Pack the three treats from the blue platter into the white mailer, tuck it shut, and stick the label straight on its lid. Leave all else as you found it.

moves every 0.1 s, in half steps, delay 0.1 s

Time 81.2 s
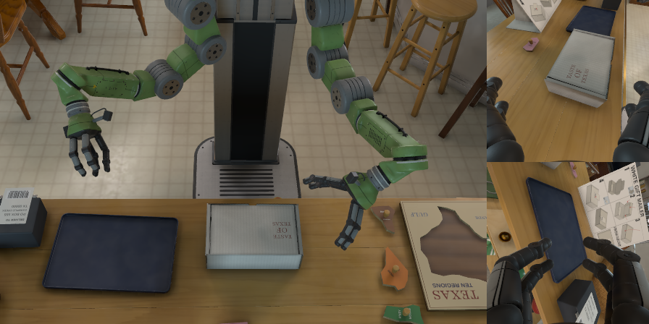C552 R406771458530550418477421444043t518470647i518529646m482530646r482470647e445773547 L555768422423558473467500594126t518594633i518407634m482406634r482593634e582750511

R404508527471512525500
R401508526471512525500
R399508526471512525500
R400510520475510523500
R402512511478508520500
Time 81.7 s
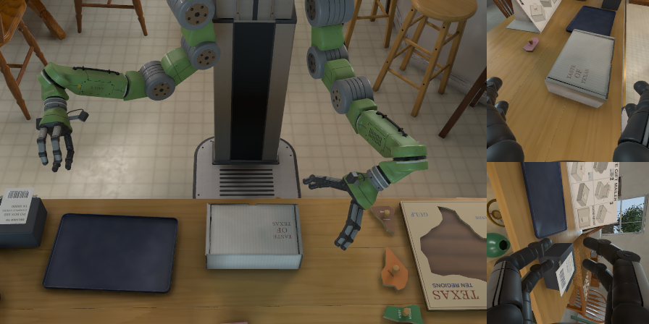C552 R382773463514534407490407465043t518470647i518529646m482530646r482470647e440777551 L555768422423558473467500594126t518594633i518407634m482406634r482593634e582750511

R403516499483508514500
R409516491488506511500
R434512489492506508500
R459506493
R483502498
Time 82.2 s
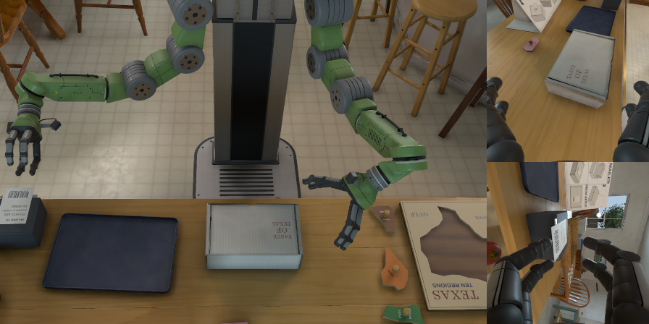C552 R357777463506521402501402479043t518470647i518529646m482530646r482470647e426775549 L555768422423559473467500594126t518594633i518407634m482406634r482593634e582750511

hold
hold
hold
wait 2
R502498500
L502500501
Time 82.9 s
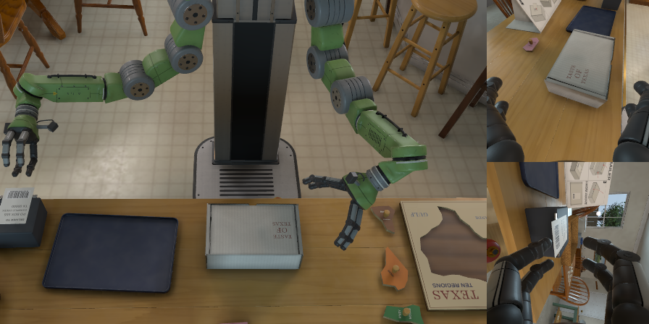C552 R356777462505521402501402479043t518470647i518529646m482530646r482470647e425775549 L555768422423559473467500594126t518594633i518407634m482406634r482593634e582750511

R502498500
hold
hold
R502496501
R504500499t500505500i500495500m500496500r500506500 Lt500495504i500506504m500506504r500494504
R503508495 Lt500489508i500512508m500512508r500489508
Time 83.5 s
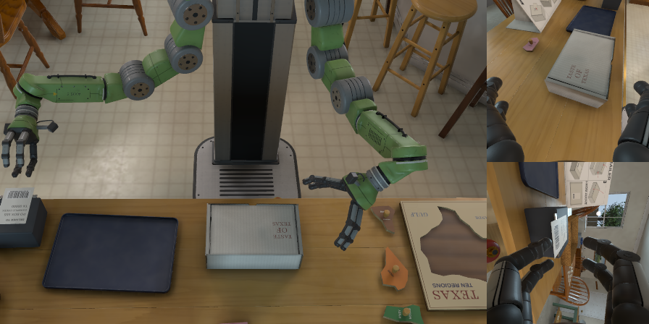C552 R356777462505521402501402479043t518470647i518529646m482530646r482470647e425775548 L555769422423559473467500594126t518594633i518407634m482406634r482593634e582750511

R504518489t500505500m500496500r500506500 Lt500488509i500512509m500512509r500488508
R506526480t500505500i500495500m500496500r500506500 Lt500489508i500511508m500512508r500488508
R505530476t500505500i500496500m500496500r500506500 Lt500490507i500511507m500512507r500487507
R505524476t500505500i500496500m500496500r500506500 Lt500490504i500514504m500514504r500488504
R505516476t500505500i500496501m500496501r500506500 Lt500491502i500514502m500513502r500488502
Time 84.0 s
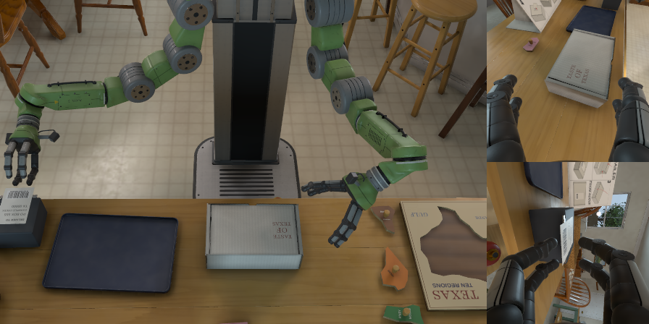C552 R356783457505521402501402479027t518479647i518522646m482524646r482479647e425776547 L555769422423559473467500594126t518577646i518423645m482423645r482576645e582750511

R505510476t500505500i500496501m500496501r500506500 L503498503t500493501i500512501m500510501r500489501
R503508479t500505500i500495500m500495500r500506500 Lt500496500i500512500m500511500r500488500
R503504485t500505500i500494500m500494500r500506500 Lt500496500i500512500m500512500r500488500
R502500491t500505500i500494500m500494500r500506500 Lt500494500i500511500m500512500r500488500
Rt500505500i500494500m500494500r500506500 Lt500490500i500512500m500512500r500488500
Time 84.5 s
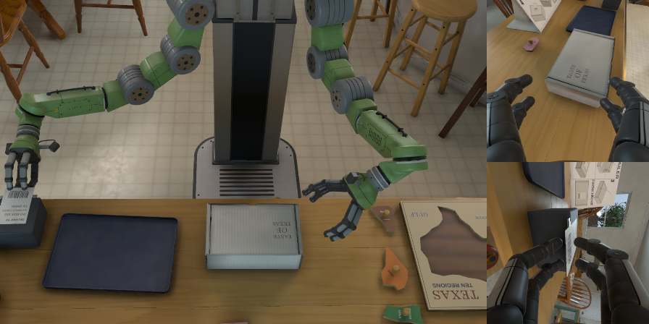C552 R357786451505521402501402479013t518486647i518516647m482517647r482487647e424776544 L555769422423559473467500594107t518567647i518444647m482443646r482558646e582750511

Rt500505500i500494500m500494500r500506500 Lt500490500i500512500m500512500r500488500
R500498502t500505500i500494500m500494500r500506500 Lt500490499i500512500m500512500r500488500
Rt500505500i500494500m500494500 Lt500491499i500512500m500512500r500488500
R502498500t500504500i500494500m500494500 Lt500491500i500512500m500512500r500488500
R502496501t500501499i500496498m500497498r500504498 Lt500490500i500512500m500512500r500488500
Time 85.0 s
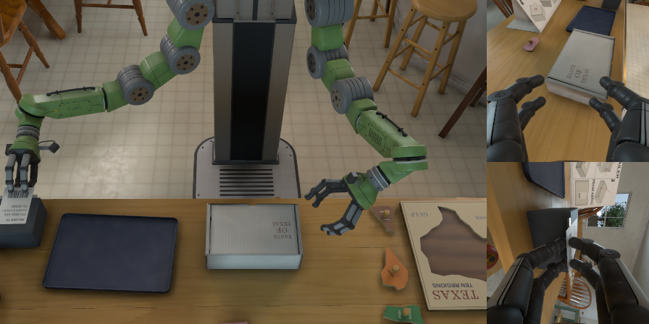C552 R357786451505521402501402479000t518494647i518508648m482509647r482494648e424776544 L555769422423559473467500594075t518551646i518460647m482460647r482540646e582750511

R502492501t500504497i500492495m500493496r500509495 Lt500490500i500512500m500512500r500488500
R502482500t500508495i500488493m500489494r500514492 Lt500490500i500512500m500512500r500488500
R502468501t500509496i500487494m500487494r500515493 Lt500488500i500512500m500512500r500488500
R503452503i500487494 Lt500488500i500512500m500512500r500488500
R505440503r500513494 Lt500488500i500512500m500512500r500488500
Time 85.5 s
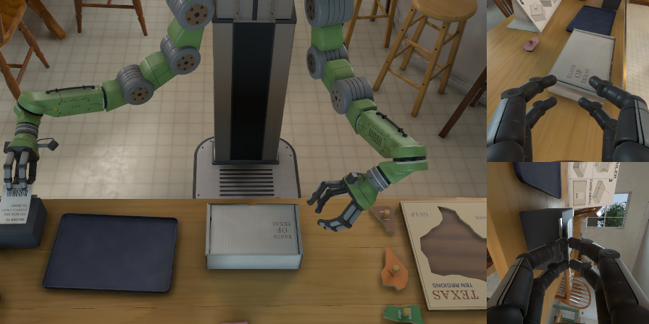C552 R357782450505521402501402479000t518495646i518507646m482508646r482496646e424775544 L555769422423559473467500594041t518535647i518478647m482477647r482523647e582750511

R519440495 Lt500488500i500507500m500511500r500489500
R543450483502500501500 Lt500488500i500506500m500505500r500495500
R568464473506500501500 Lt500488500i500504500m500504500r500496500
R586474465508500500500 Lt500488500
R597482460508500500500 Lt500498499i500507498m500507498r500493498
